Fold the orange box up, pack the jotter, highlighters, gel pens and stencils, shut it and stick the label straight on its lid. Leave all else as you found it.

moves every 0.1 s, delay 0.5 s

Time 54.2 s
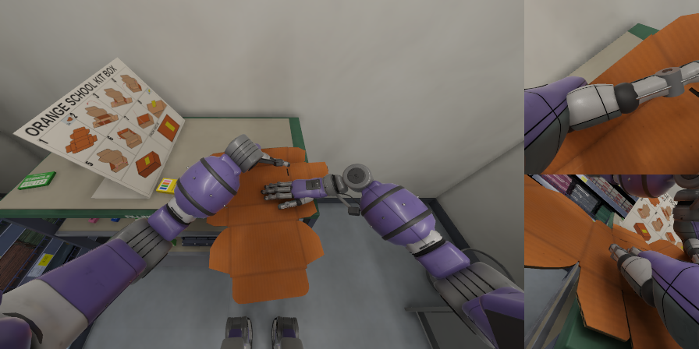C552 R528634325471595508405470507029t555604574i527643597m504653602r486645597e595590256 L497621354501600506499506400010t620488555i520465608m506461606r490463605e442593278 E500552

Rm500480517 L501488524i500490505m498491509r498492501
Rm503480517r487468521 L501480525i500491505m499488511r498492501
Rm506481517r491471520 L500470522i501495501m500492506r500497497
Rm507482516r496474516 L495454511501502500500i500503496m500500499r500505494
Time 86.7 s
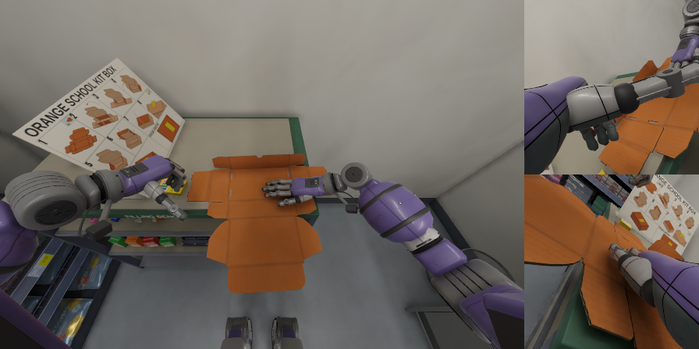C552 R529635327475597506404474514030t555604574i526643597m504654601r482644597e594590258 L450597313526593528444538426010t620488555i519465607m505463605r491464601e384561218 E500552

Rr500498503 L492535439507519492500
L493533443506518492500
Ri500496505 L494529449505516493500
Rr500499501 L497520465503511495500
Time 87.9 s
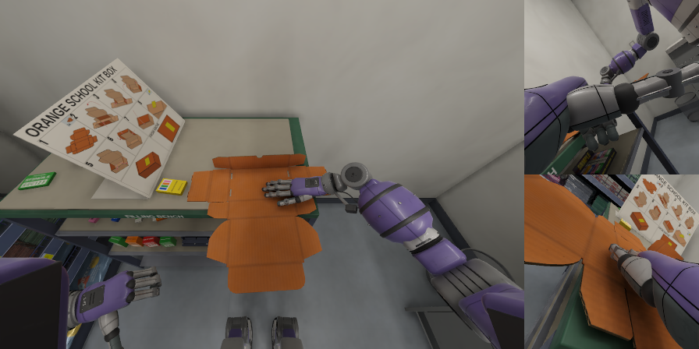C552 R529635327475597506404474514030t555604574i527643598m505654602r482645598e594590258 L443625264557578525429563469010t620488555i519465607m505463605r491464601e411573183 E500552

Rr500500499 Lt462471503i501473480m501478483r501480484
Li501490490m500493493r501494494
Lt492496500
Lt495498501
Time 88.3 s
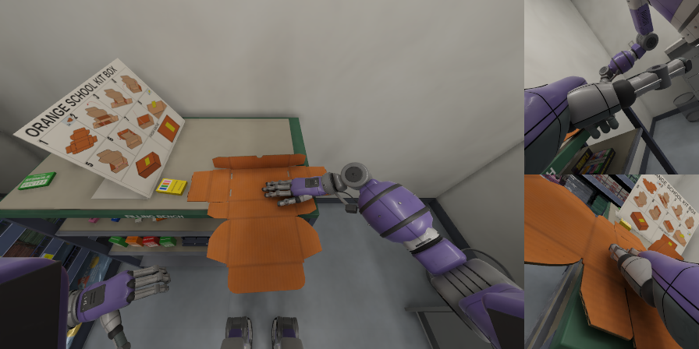C552 R529635327475597506404474514030t555604574i527643597m504654601r482645598e594590258 L444625264557578525428563469030t607441567i524403625m503390629r483395623e411573184 E500552

Rr500500498
R504507497496497490500r500500498 L500518501t498499500e500507506
R506494499496494490500i499497503r500501497 L500546501e504520515
R505488508497494491500r500502496 L504565501e511531522
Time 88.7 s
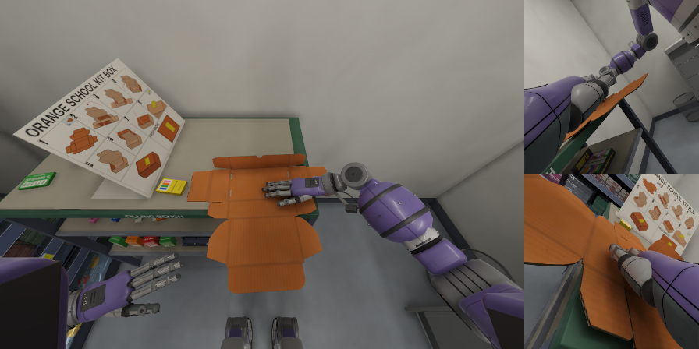C552 R529635327475597506404474514030t555604574i527643597m504653602r482644599e594590258 L444625264557578525428563469030t561399574i526359600m505349604r483357599e411573184 E500552

R503491520i500501499 L511566501t501500500e516534525
R502498530i501503497m501483512r500503496 L529552504e521529518
R501505534m497489508 L550528509t499500500e524520506
R500511526m497492505 L564508511t497499500e525513498
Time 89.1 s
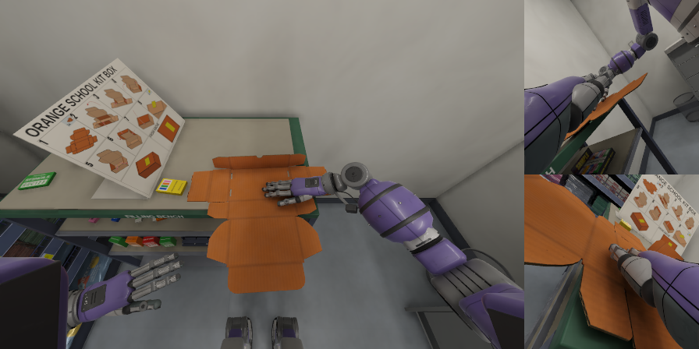C552 R529634327475597505404475513029t555604574i527642598m503653603r482644599e594590258 L444627264558578525428563469030t556397575i527357597m504347602r483355598e411574184 E500552

R501516514i500501499m496494504 L569501512e525511497
R501521505499501496500m495492505 L564499511t496498500
R500525502m492492506 L556499510t501500500
R499523501m490490509 L536494507
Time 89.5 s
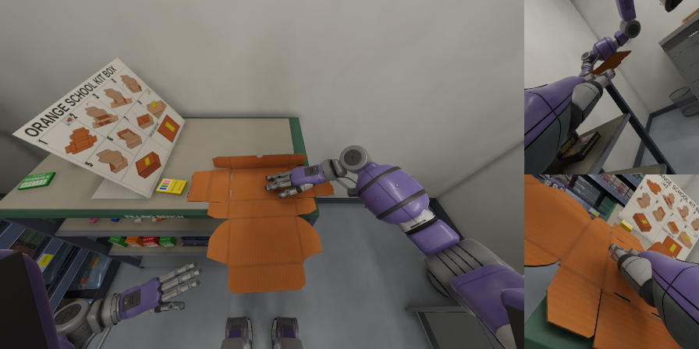C552 R530629336479598503402479508022t555604574i527642598m510639615r483643600e590587270 L452654265558577525429563470030t557397575i527357597m504347602r483355598e420589193 E500552

Rm489490510 L515486504
Rm488488513r500501498 L503474502499500501500t502501500
R498513499m487486514r499501498 L501463503499500503500t501500500
Rm487486514r499501498 L503457508498499505500
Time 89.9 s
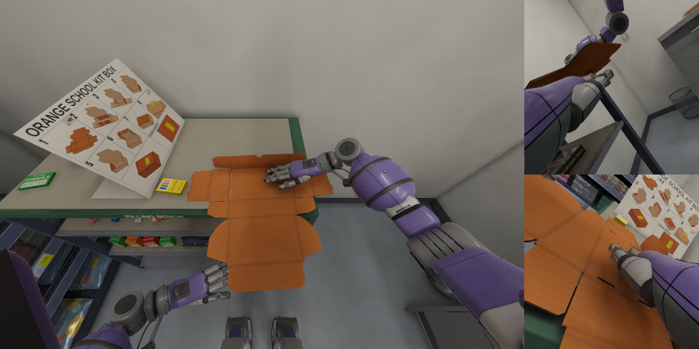C552 R530632341478598503403478507026t555604574i527643597m515646608r483643600e587587273 L476655269557578525428563470029t554396575i527357597m504347602r483355598e427592193 E500552

Rm486485514r499501498 L504454515497498506500t499500500
Rm485485514r499501497 L504457522496497507500t498499500
Ri500499501m484485514r500501497 L504459528496497508500t497499500r499499499e490508519
Rm484484514r500501497 L504465532496496508500t495498500e500516526
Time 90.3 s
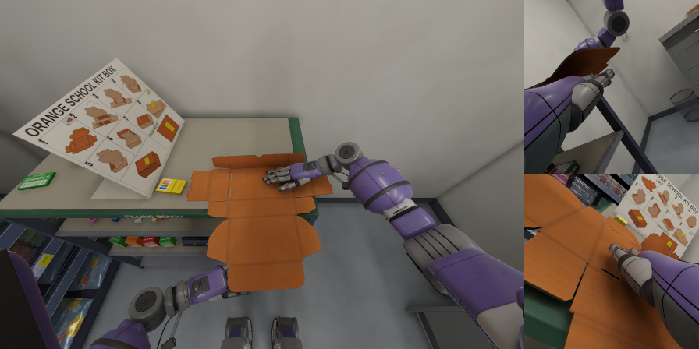C552 R530635342475597503403475507030t555604574i527644596m512654601r483644599e586588273 L486647271556579524427561469030t556396575i527357597m504347602r483355598e428591191 E500552

Rm484483515r500500497 L504470535496495507500t498499500e507521532
Rr501500497 L503478534496494506500t502501500
Rr501499499 L501485534496493505500t502501500r497498497
Ri501498502m490483516r501502495 L499492531496493504500t501500500r496498497
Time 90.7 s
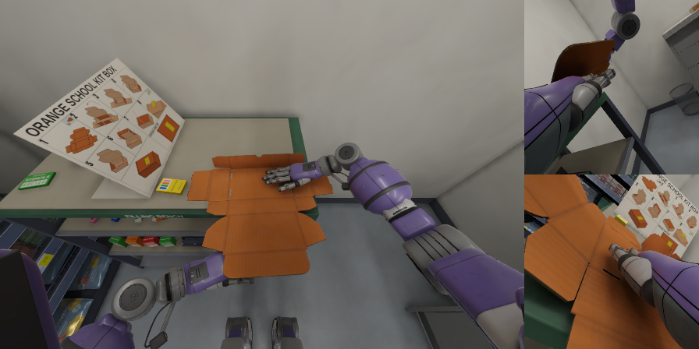C552 R530635342475597504403475506030t555604574i527644596m508654601r482645598e586588273 L487631276548585523423553465030t557397574i527357597m504347602r483356598e421589192 E500552

Rm491482516r500501500 L499497529496492504500t499499500
Ri501497503m492481517r500501501 L501500526496490505500t501500500r495499498
Rr500501501 L503502523496488505500r494500499
Ri502497504m493481517r500498503 L504503519496488505500
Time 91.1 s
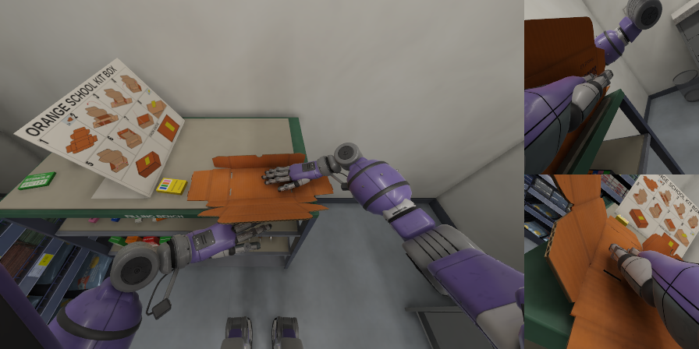C552 R529635341476597504403476506031t555604574i526645595m501655600r482645595e586588273 L489618290536591521420541457029t555396575i527357597m504347602r485356599e424598208 E500552

R501511500r500498503 L504505515496489505500t501500500e527509508
Ri502497504m494481516 L504504513495489504500r496500501
Rm495481516 L504502512495490504500r496501501e517506513
Rm495480517 L503501511495492505500t498499500r496501502e506504517
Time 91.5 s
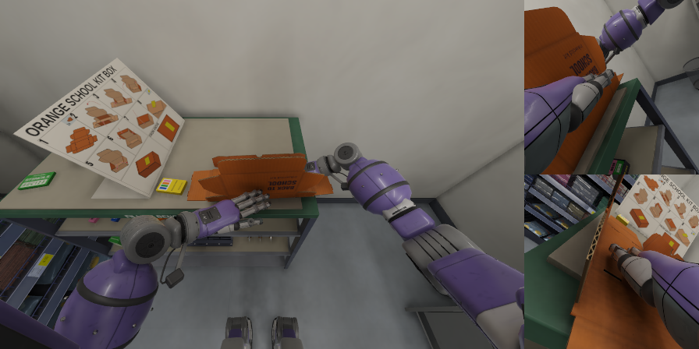C552 R529635341476597504403476506031t555604574i526644595m501655600r482647594e586588273 L489616301528594520423534445029t555396574i527357597m504347602r484354595e431603217 E500552

Ri501497504m496480517r500499500 L502501510496494504500t499500500r497503504e502502517
Rr500500499 L501501507497496502500r498504505e501501512
Ri501497503m496480518r500499501 L500501504498498501500r498502503e501501506
Ri500495505 Lr498502503e501500502
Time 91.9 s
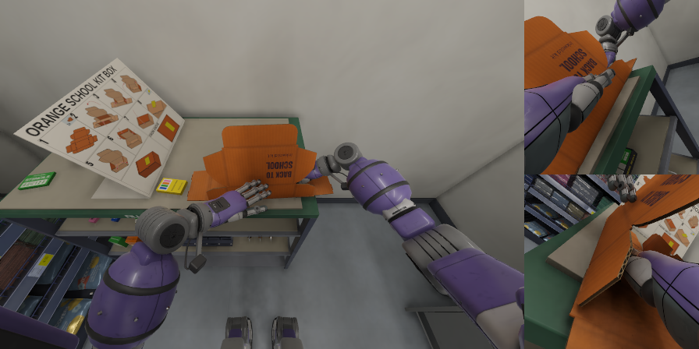C552 R529635341476597504403476506030t555604574i527644596m501654600r482646597e585588273 L490617307519597518431526432030t557396574i527357597m504347602r482352594e440606221 E500552

Rt499501500m496480518 Lr498501502
Ri500497503m496480518 Lr499502502
R502508499t501500500i500497503m497480518 Lr499503503
R502500500t501500500 L500502502499499500500r499502501
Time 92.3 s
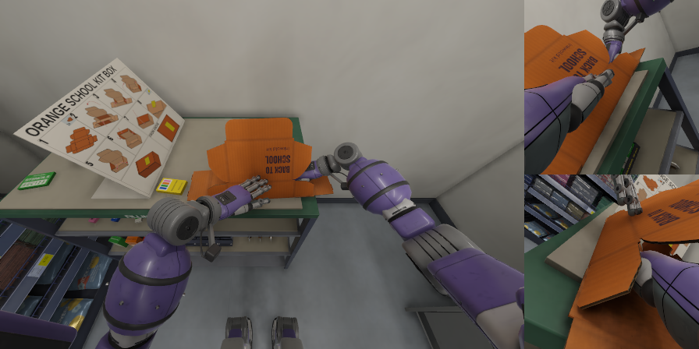C552 R529635341476597504403476506030t555604574i527644597m502654600r482645596e586588273 L491617309513598515435520427030t555396574i527357597m504347602r481354596e440607226 E500552

R502494501 Lr499503502
R502493501i499499501 L501502502498499501500r499503503e497500506
R510494502t502499500i499502498m497483514 L501501502e493499508
R526496503i499503497m497487510 L501502502498499501500r498502503e492499508
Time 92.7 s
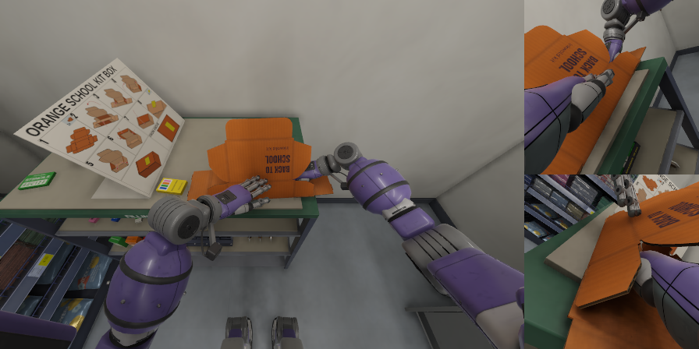C552 R529635342476597504403476506029t555604574i527643597m503654601r483645597e586588273 L491617310513598515435520426030t556396574i527357597m504347602r481354596e440607226 E500552

R544495503m499490508 L500502502498498501500r498504504e494499507
R558492502t503499499i500501499m500493505 L500503502
R568485501m501495503 L501502502497498501500r497504504
R572479499t503500499m501499500 L502503503496497502500r497504504
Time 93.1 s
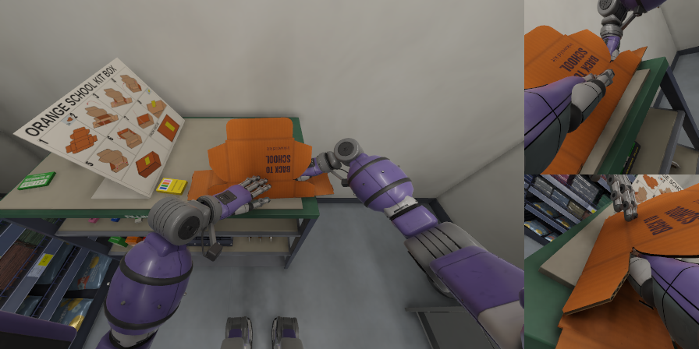C552 R529631341479598502402479507025t554604575i527641600m503648608r483645598e587586273 L491617310512598515436520426030t556396574i527357597m504347602r483354596e440607226 E500552

R569472496t503499499m503511491 L502503504496496502500r497503504
R559465491t500501500m503513489 L502504504496495502500e506501510
R545462480m502510491 L503504505495495503500e503500512
R529466466m501507493 L503505505495494503500r498502502e503500514
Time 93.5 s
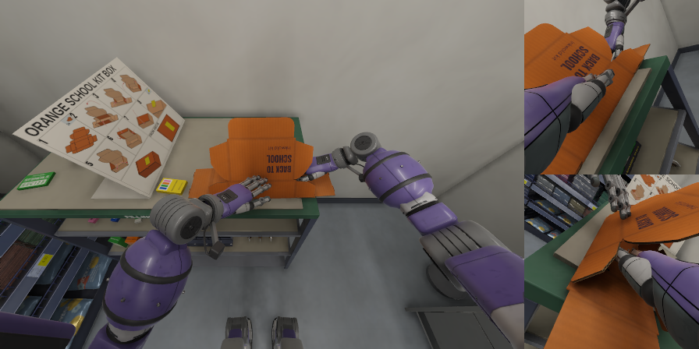C552 R545628342482598502402481508022t553604575i526643597m501640615r483645598e593582272 L491617310511598515437519425030t556396574i527357597m504347602r483355597e437606228 E500552

R517473456 L503506504496494503500e504500511
R508483452m500503497 L502509502496496502500
R503489461 L501510501
R500496480 L500513501
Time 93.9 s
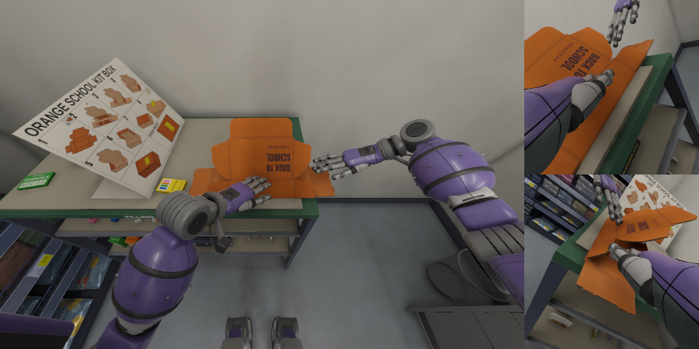C552 R572616341482598502402482508026t557604574i527643597m504646609r483645598e604574269 L492618311508599512440514421030t556396574i527357597m504347602r482356599e439607230 E500552

R499500495 L500516501r499504504
L500517501r499505506
L500516500r500506507
Lm500504505
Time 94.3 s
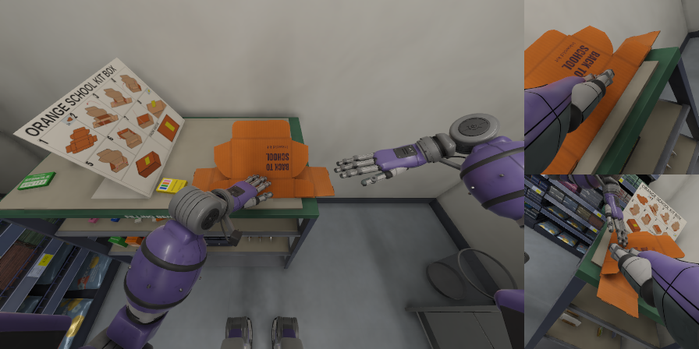C552 R581604322483599502402483508029t556604574i527643597m504653602r483645598e619565250 L493620313504600508445509417030t556396574i527357597m505346601r482354596e441607235 E500552

L500511501m500505506
L500510501493500503500m500507508
Lr501509510
Lr501509511
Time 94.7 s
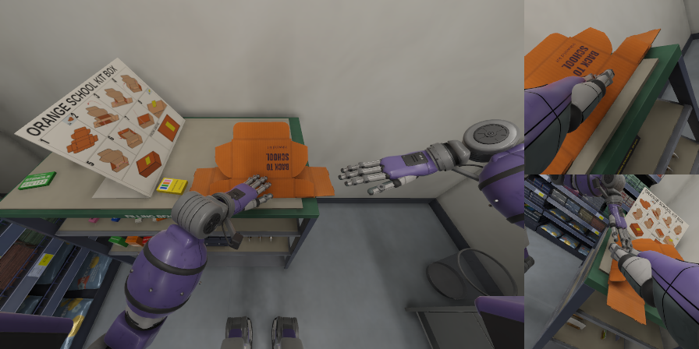C552 R581603319483598502402483508029t556604574i527643597m504653602r482645598e620565248 L493623313506599511446513417032t556396574i527357597m504343597r481351593e440607231 E500552

Lm500509510r501510511
Lm500509511r501510512
R500501502 Lm500510511r502511512
Lm500508509r502512513
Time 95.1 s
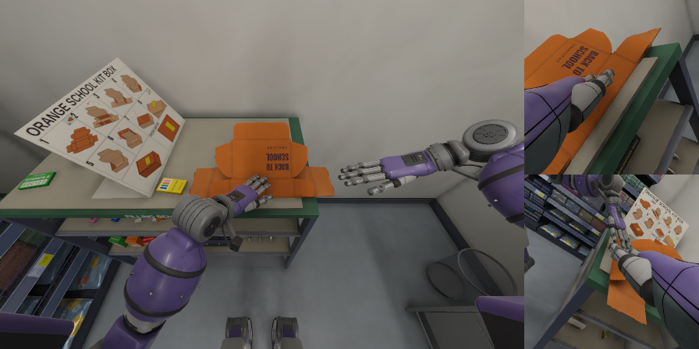C552 R581604319483598502402483508029t556604574i527643597m504653602r482645598e620565248 L493623313506599512446513417032t556396574i527357597m504342597r481351592e440607231 E500552

Lm500510511r502513513
hold
Lr502513513
Lm500510511
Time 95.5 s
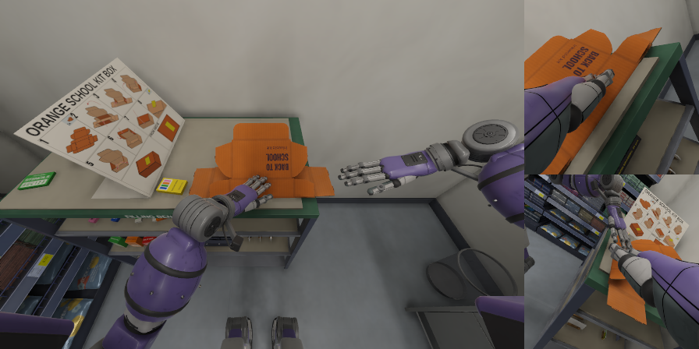C552 R581604319483598502402483508029t556604574i527643597m504653602r482645598e619565248 L493623314506599512446513417031t556396574i527357597m504343598r481352594e440607231 E500552

Rt501498502i498493508m500496504 Lm500511511
Rt501487509i492470524m499466521r500485512 Lm500511512
Rt494474514i489438531m500416515r503440522 Lr501512512
Rt483461511i493420521m502399475r506404496
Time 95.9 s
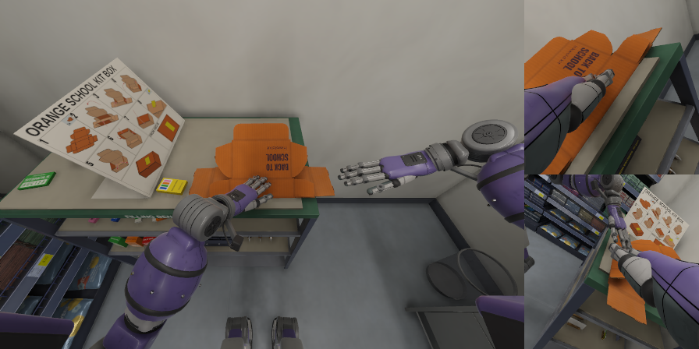C552 R581604319483598502402483508029t556604574i527643597m504653602r482645598e619565248 L493623314506599512446513417031t556396574i527357597m504345599r482354596e440607231 E500552

Rt470455499i498437507m502427452r507414457 Lm499511511
Rt473464494r506454448 Lm499510510
Rt484479494i500490498
Rt492493496i500496499m500499495 Lm499510510r500510509
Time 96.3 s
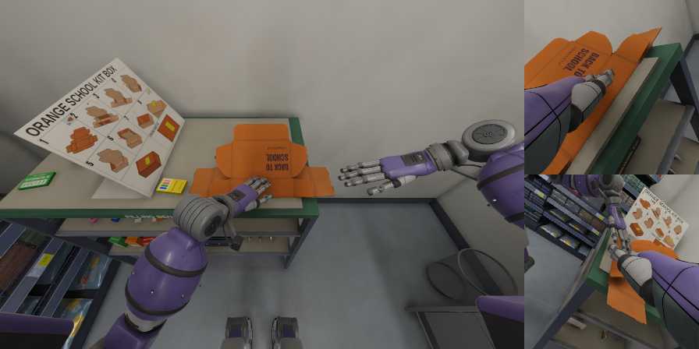C552 R581604319483598502402483508018t556598580i521627613m504634617r483636605e619565248 L493623314506599512446513417030t556396574i527357597m505346601r483355598e440607231 E500552

Rt496497498r500500497
Rt497497499i501494498 Lr500509508
hold
R500500501 Lm500510509r500508508
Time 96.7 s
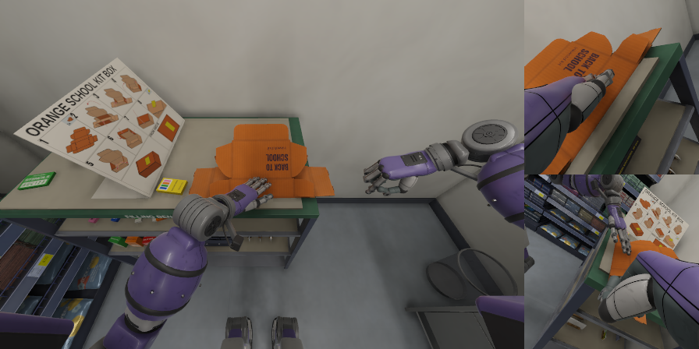C552 R581604319483598502402483508000t530554584i517556627m506545579r490541576e619565248 L494623314506599512446513417030t556396574i527357597m504347602r483356599e440607231 E500552

hold
Ri500499500 Lm500509509
Lr500507507
Ri499500500
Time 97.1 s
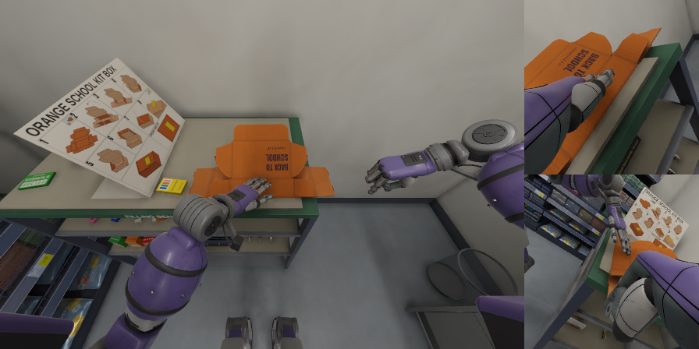C552 R581604319483598502402483508000t521545580i517549625m506544574r490540566e619565248 L494623314506599512446513417030t556396574i527357597m504347602r483357599e440607231 E500552

Ri500501500 Lr500507507
Lr500507506
Lm499509509r499506506
Ri500502501
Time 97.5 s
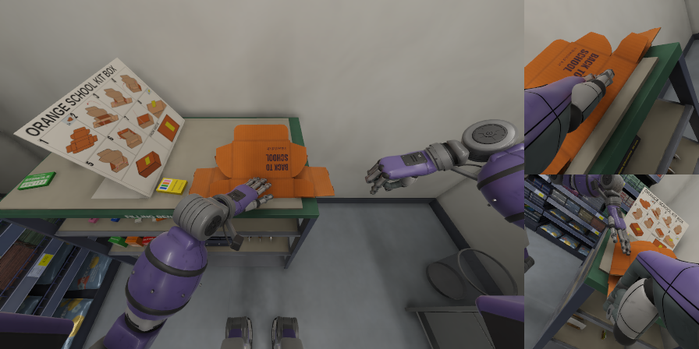C552 R581604319483598502402483508000t521544580i517548624m506544574r490540566e619565248 L494623314506599512446513417030t556396574i527357597m505347602r483357599e440607231 E500552

Ri500502501
hold
Ri499501500 Lr500505505
Lm500509509
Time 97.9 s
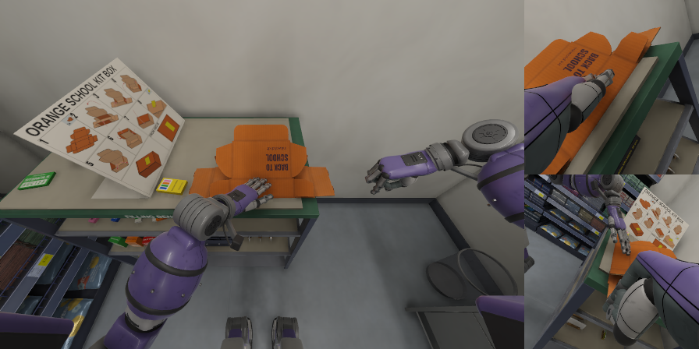C552 R581604319483598502402483508000t521544580i518546624m506544574r490540566e619565248 L493624314506599511446513417030t556396574i527357597m504347602r483356599e440607231 E500552

hold
hold
Lm500509509r499505505
Lr499504505
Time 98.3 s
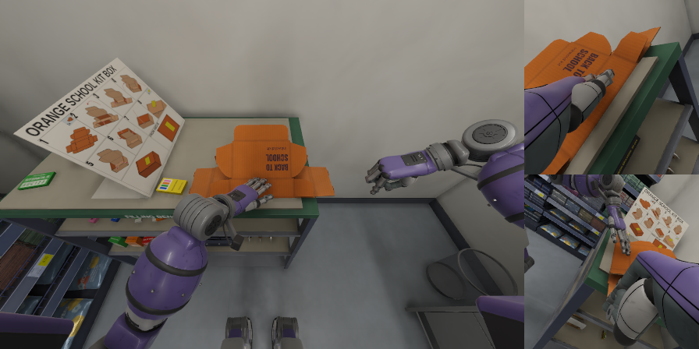C552 R581604319483598502402483508000t521544580i518547624m506544574r490540566e619565248 L494624314506599511446512417030t556396574i527357597m504347602r482356599e440607231 E500552

hold
Lr499504504
Lr499506505
hold
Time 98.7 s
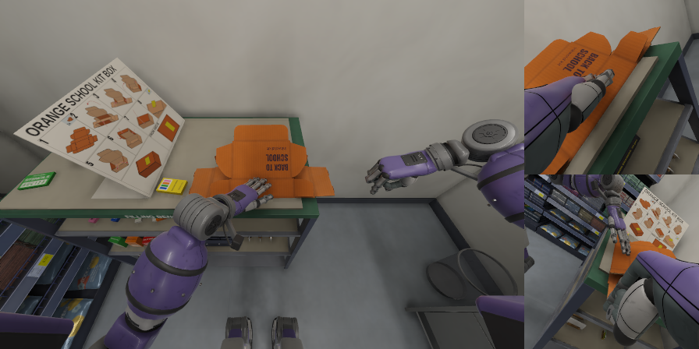C552 R581604319483598502402483508000t521544580i517547624m506544574r490540566e619565248 L493624314506599511446512417030t556396574i527357597m504347602r483356598e440607231 E500552

Lr499504504
hold
Lr500504505
Lr500504504
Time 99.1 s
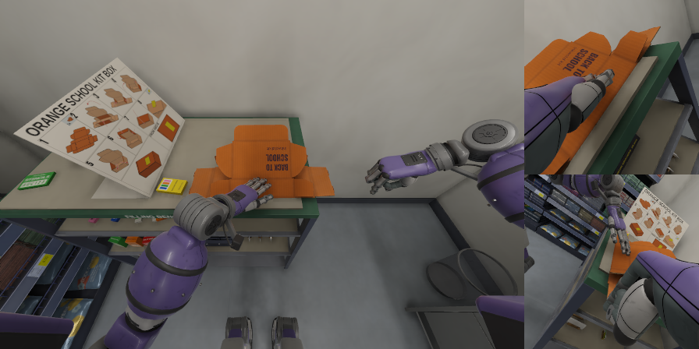C552 R581604319483598502402483508000t521544580i517548624m506544574r490540566e619565248 L493624314506599511446512417030t556396574i527357597m504346602r482356599e440607231 E500552

hold
Lr499504504
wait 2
Lr499503504
Lm500510510
hold
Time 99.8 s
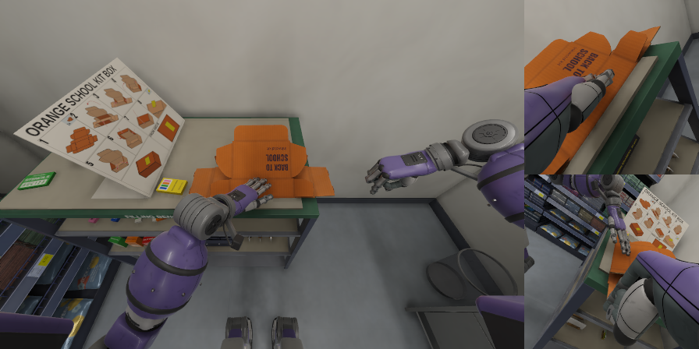C552 R581604319483598502402483508000t521544580i517548624m506544574r490540566e619565248 L493624314506599510446512417030t556396574i527357597m504346601r482356598e440607231 E500552

Lr499503503
Lr499504504
Lr499503503
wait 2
Lr499503503
hold
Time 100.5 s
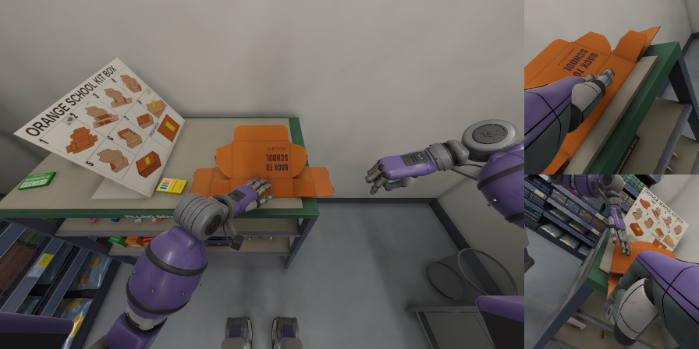C552 R581604319483598502402483508000t521544580i517548624m506544574r490540566e619565248 L493624313506599510446512417030t556396574i527357597m504346602r482356598e440607231 E500552

Lr499503502
Lm500511510
hold
Lm500511511r500502503
Lm500512512r500501502
hold
Lm500511512r500503503
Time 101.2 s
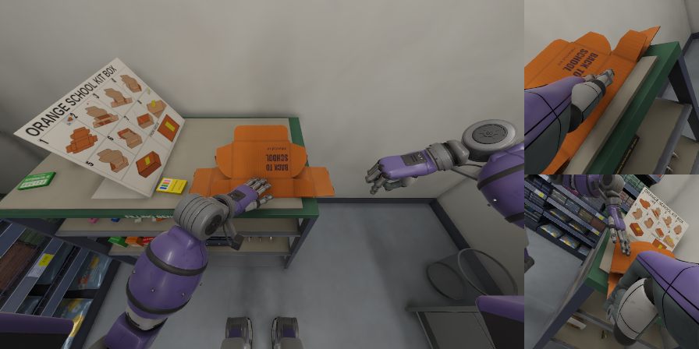C552 R581604319483598502402483508000t521544580i517548624m506544574r490540566e619565248 L493624313506599510446512417030t556396574i527357597m504346601r482356598e440607231 E500552

hold
Lm500512512
Lm500511510r499503503
Lm500511511r499503504
Lr499502503
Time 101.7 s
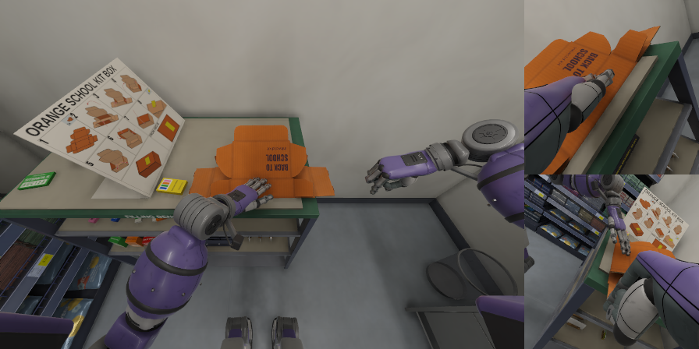C552 R581604319483598502402483508000t521544580i517548624m506544574r490540566e619565248 L493624313506599510446512417030t556396574i527357597m504346601r482355597e440607232 E500552

hold
hold
Lm500511510
Lr500502502
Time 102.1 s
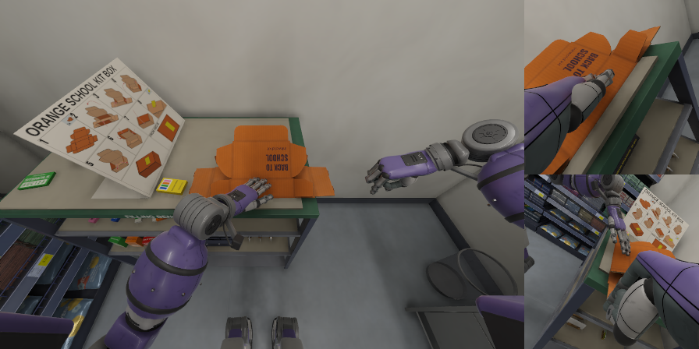C552 R581604319483598502402483508000t521544580i517548624m506544574r490540566e619565248 L493624313506599510446512417030t556396574i527357597m505347602r482356598e440607231 E500552

hold
hold
Lm499511511
hold
hold
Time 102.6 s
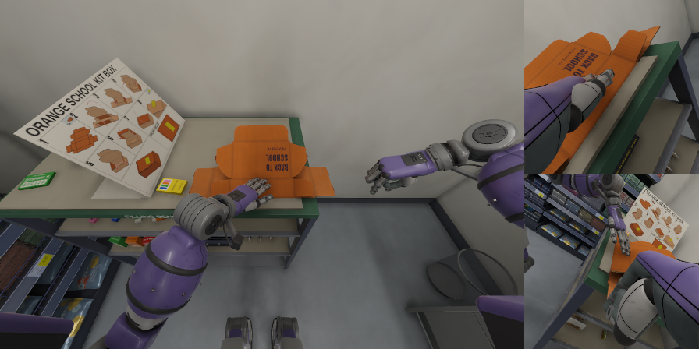C552 R581604319483598502402483508000t521544580i517548624m506544574r490540566e619565248 L493624313506599510446512417030t556396574i527357597m505347602r482355598e440607231 E500552

Lr499502502
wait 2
L499501499
L498495499
L497489498498502501500
R500500501 L495486496501506499500r500499500
L493488491504510496500m498507506r501498498
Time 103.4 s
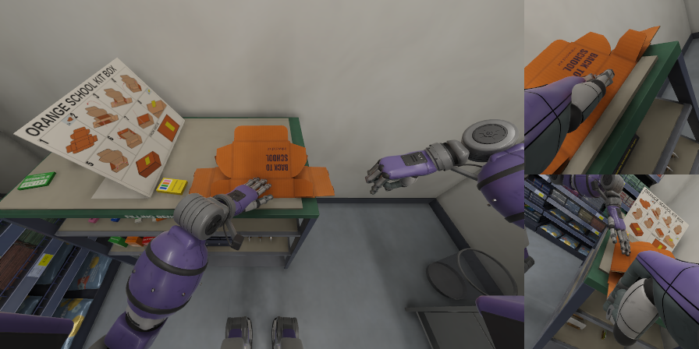C552 R581604319483598502402483508000t521544580i517548624m506544574r490540566e619565248 L493624313506599510446511417030t556396574i527357597m504347602r482355598e440607232 E500552

L491492488506513494500m499502502
L483495485506517494500m499499499
L473494483504520495500m500492493
L460487481498520501500m501491491
